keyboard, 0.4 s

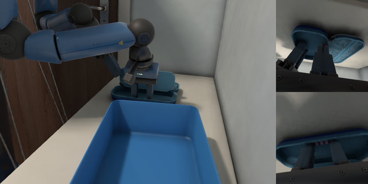R 27 296 724, 7 95 30, -98 1 21, 37. L -60 241 806, 56 82 -12, 22 -1 97, 1. Base. Camera 317, 2 36 93, 100 -4 0

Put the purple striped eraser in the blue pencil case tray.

R> z15 L> z42
